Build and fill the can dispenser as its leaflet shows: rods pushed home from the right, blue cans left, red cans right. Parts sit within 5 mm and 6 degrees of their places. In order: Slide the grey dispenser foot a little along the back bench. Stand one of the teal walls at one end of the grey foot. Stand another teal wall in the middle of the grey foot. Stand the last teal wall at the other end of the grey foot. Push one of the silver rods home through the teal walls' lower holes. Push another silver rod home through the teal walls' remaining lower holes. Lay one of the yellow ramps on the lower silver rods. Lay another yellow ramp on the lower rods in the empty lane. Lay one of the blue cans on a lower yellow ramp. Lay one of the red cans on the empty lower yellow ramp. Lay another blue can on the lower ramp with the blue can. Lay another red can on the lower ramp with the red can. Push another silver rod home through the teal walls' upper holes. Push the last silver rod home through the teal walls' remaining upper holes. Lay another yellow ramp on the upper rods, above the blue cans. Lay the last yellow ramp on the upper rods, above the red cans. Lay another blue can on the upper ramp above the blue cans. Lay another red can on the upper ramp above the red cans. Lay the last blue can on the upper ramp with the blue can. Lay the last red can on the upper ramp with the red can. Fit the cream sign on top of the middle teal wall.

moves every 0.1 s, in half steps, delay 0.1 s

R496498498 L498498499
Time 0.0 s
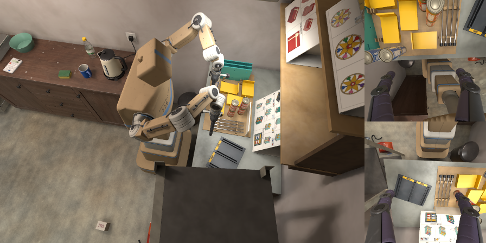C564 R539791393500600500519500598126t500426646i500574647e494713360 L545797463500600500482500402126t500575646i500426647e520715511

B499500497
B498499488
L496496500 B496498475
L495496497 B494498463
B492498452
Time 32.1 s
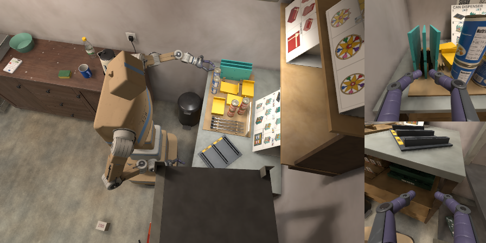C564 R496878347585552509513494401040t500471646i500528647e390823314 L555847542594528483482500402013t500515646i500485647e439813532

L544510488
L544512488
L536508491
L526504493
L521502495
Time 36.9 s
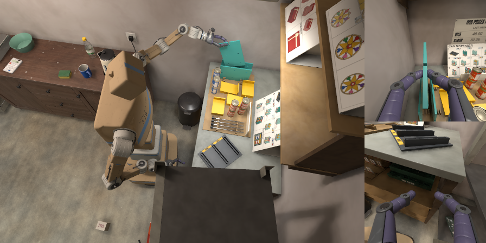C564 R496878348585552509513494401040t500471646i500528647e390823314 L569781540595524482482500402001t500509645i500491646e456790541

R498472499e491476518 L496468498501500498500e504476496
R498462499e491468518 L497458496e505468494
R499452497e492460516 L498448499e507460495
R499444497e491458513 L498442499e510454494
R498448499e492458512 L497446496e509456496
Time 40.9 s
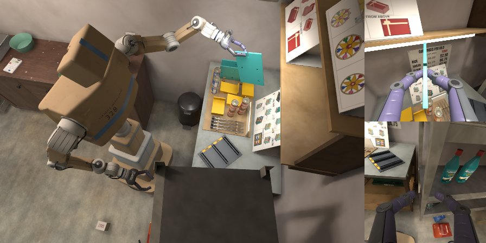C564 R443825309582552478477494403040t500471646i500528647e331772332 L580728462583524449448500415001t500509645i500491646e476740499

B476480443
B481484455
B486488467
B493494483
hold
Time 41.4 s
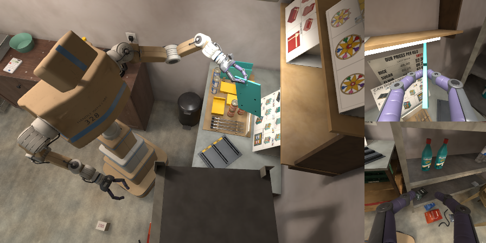C564 R409825297577552462459495409040t500471646i500528647e304772341 L573728421572524435432500426001t500509645i500491646e479740477

hold
hold
R496498500
hold
hold
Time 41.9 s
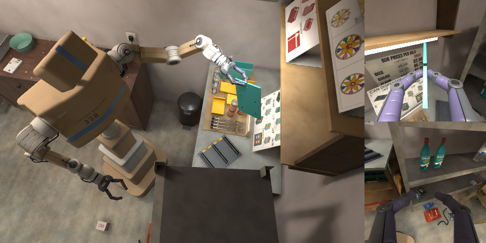C564 R408825297576552461458494409040t500471646i500528647e303772341 L573729419571524434432500427001t500509645i500491646e479740475

hold
hold
hold
hold
L481506484506500496500t500477487i500534478
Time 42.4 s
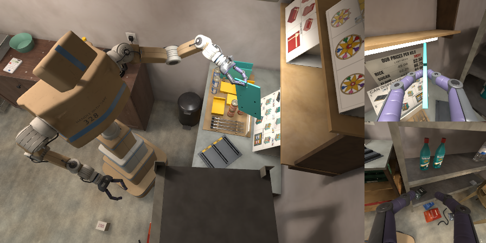C564 R408825297576552462458494409040t500471646i500528647e303772341 L573728419571524434432500427001t500509645i500491646e479740476

L470520465513500496500t500473484i500539472
L470544449516500499500t500472483i500539471
L474564440516498504500
L479576434512498508500i500540471
L480578432508498511500
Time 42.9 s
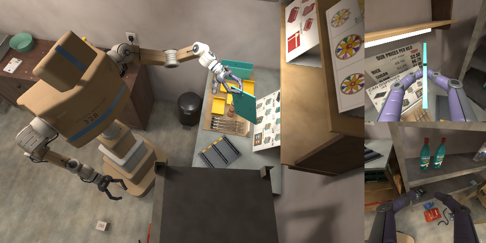C564 R408825297576552462458494409040t500471646i500528647e303772341 L568738410571531437432508427001t500509645i500491646e477746472

L479576431507498513500
L474574427506500514500
L467570423508500515500
L462566425509502513500
L457562425510504512500
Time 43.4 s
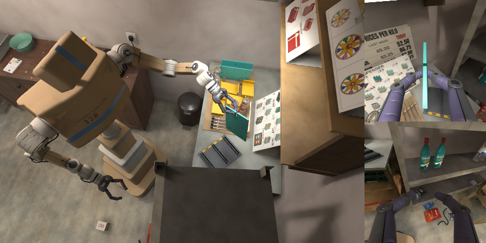C564 R408825297576552461458494409040t500471646i500528647e303772341 L563759391567544440432505427001t500509645i500491646e475754461

L454560426510504512500
L451558428512506513500
L446560428515508514500
L445558432514510516500e501498453
L441556435514510516500
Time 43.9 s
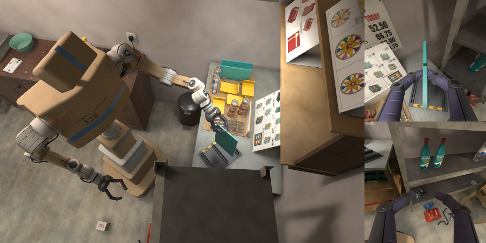C564 R408825297576552461458494409040t500471646i500528647e303772341 L551777372558558443428504431001t500509645i500491646e472758449

L444552438514512516500
L450542444515512514500
L464528455511510510500
L474518467508506506500
L486508484
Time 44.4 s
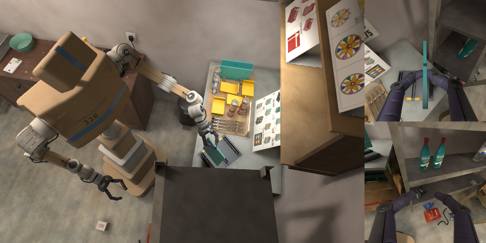C564 R408825296576552462458494409040t500471646i500528647e303772341 L539791356544572446421502439001t500509645i500491646e472756437

hold
hold
L498496504
hold
hold
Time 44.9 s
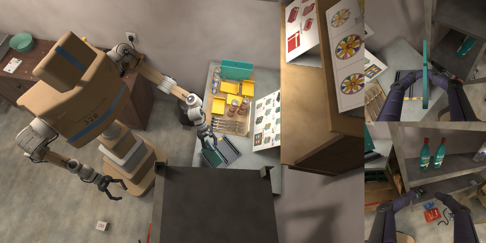C564 R408825296576552462458494409040t500471646i500528647e303772341 L537792354542574447420502439001t500509645i500491646e472756435

L498496504
hold
hold
hold
L495516502
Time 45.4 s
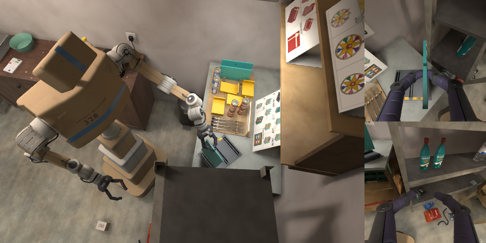C564 R408825296576552462458494409040t500471646i500528647e303772341 L537792354542574447420502439001t500509645i500491646e472756435

L493534501
L492538503
L495528502
L496514503
L497504501498502499500
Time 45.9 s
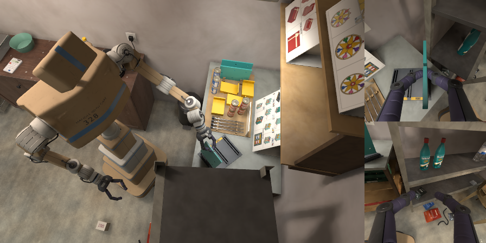C564 R408825296576552462458494409040t500471646i500528647e303772341 L536800354542574447420502439001t500509645i500491646e470758436

L497496501
L497496501500500500500
hold
hold
L496500503
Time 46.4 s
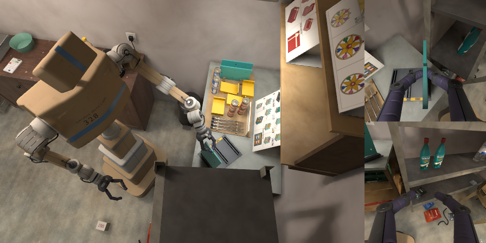C564 R408825296576552462458494409040t500471646i500528647e303772341 L536801354542573447420502440001t500509645i500491646e470758436

L495506506
L494508508
L491506509
L492502512
L492500516
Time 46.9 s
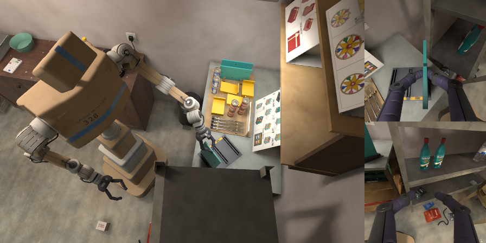C564 R408825296576552462458494409040t500471646i500528647e303772341 L535803355542573447420502440001t500509645i500491646e469760437

L492498516
L491496518
L491496518e501502516
L491498518
L494496517
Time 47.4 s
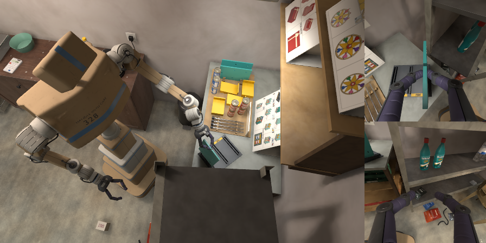C564 R408825296576552462458494409040t500471646i500528647e303772341 L534803359542573447420502440001t500509645i500491646e468761441

L495496515
L494498508
L496500498
L504500484
L512500472
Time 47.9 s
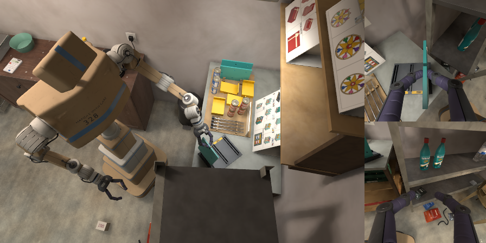C564 R408825296576552462458494409040t500471646i500528647e303772341 L533804362542573447420502440001t500509645i500491646e468762443

L518498464
L522496464
L520496470
L514498476
L506504492497498496500
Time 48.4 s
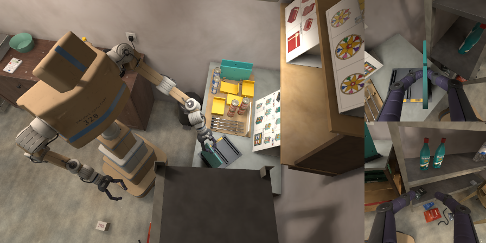C564 R408825296576552462458494409040t500471646i500528647e303772341 L538805353542574447420502440001t500509645i500491646e471757434

L496508503494498495500
L494506508
hold
L497496501
hold
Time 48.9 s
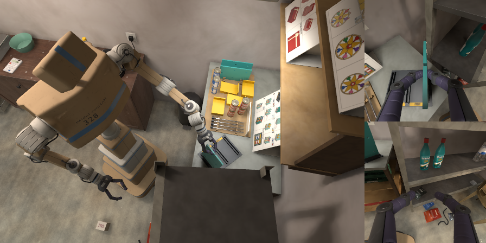C564 R408825297576552462458494409040t500471646i500528647e303772341 L539806352544571445421502439001t500509645i500491646e470758434

hold
hold
hold
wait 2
L491502509495500497500
L487508516492500494500
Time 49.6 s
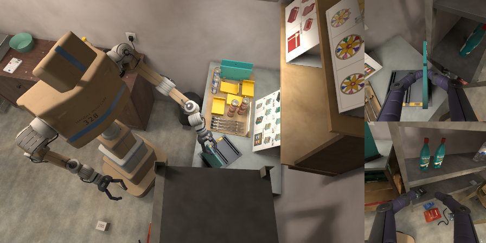C564 R408825296576552462458494409040t500471646i500528647e303772341 L539807352544571445421502439001t500509645i500491646e470758434

L485512521492500494500
L484512519492502494500
L488506514
L494502508
L497498501
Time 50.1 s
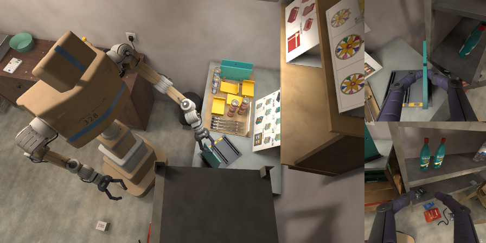C564 R408825297576552462458494409040t500471646i500528647e303772341 L536809356547565441420502440001t500509645i500491646e466764442

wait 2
Lt500479489i500532480
Lt500493497i500512495
Lt500501500i500499500
Lt500503500i500497500
Lt500504500i500496500
hold
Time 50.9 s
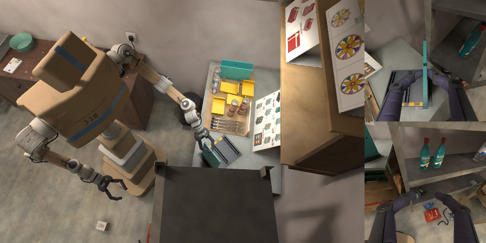C564 R408825296576552462458494409040t500471646i500528647e303772341 L536809357547565441420502440006t500511646i500489646e465764442

hold
Li500499500
Lt500501500i500499500
Li500499500
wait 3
L496490503
L496482504
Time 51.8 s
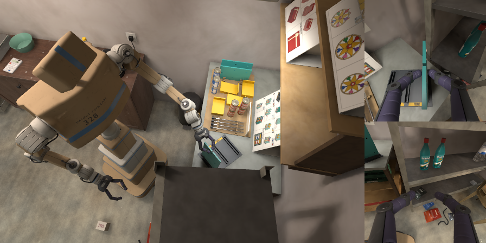C564 R408825296576552462458494409040t500471646i500528647e303772341 L536809356547565441420502440013t500515646i500486646e465764442

L496478504
L496478504
L496472504e507494508
L494462508e508494511
L491448518e507496517
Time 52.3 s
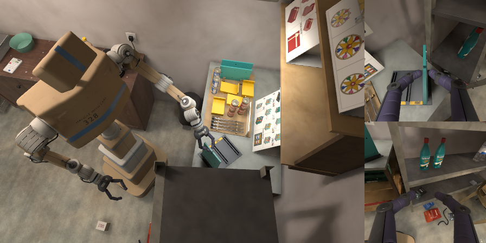C564 R408825296576552462458494409040t500471646i500528647e303772341 L535803357547565441420502440013t500515646i500486646e466764444

L488438532498500499500e504498527
L491444563496502498500
L493454590496504496500
L485466602494504495500
L476472606492502494500
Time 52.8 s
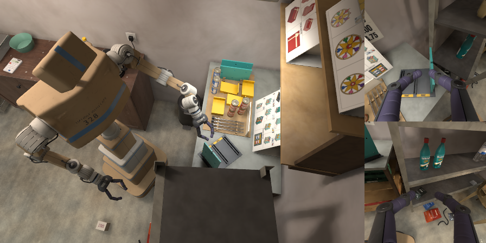C564 R408825296576552462458494409040t500471646i500528647e303772341 L533790372548562438420503441013t500515646i500485646e466764455

L464480607492498494500
L459486605492496494500
L463494605492496494500
L476500606490494493500
L493506608490492493500
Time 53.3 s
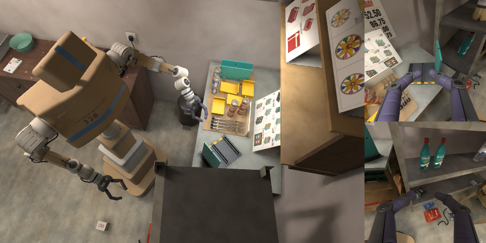C564 R408825297576552462458494409040t500471646i500528647e303772341 L524787400553555435421503438013t500515646i500485646e453765481

L510512610490490493500
L524516608493490492500
L534518606493490492500
L538516602493490492500
L541514601492490494500
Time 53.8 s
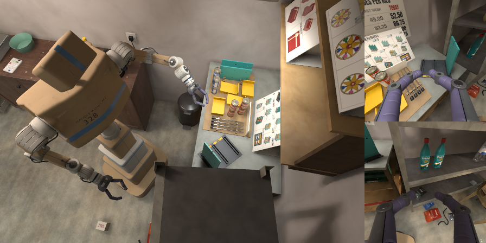C564 R408825297576552462458494409040t500471646i500528647e303772341 L530791428561546436427503432013t500515646i500485646e438763495

L537508601492490494500
L530500600493490492500e495478524
L523494597493492492500
L515488586493492492500
L506488564494494495500
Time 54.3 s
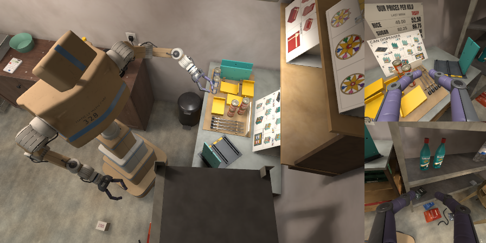C564 R408825297576552462458494409040t500471646i500528647e303772341 L539792454569537438432502426013t500515646i500485646e436758501

L503490544497496496500
L501492521
hold
hold
hold
hold
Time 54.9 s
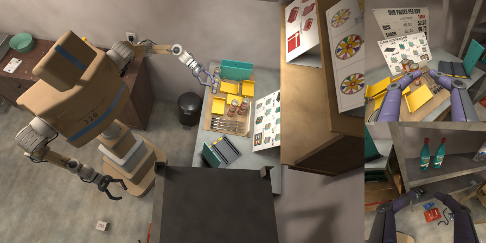C564 R408825297576552462458494409040t500471646i500528647e303772341 L540790462571535439434502425013t500515646i500485646e435756504

hold
L499498497
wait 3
B500501504
B501503515
B502506530
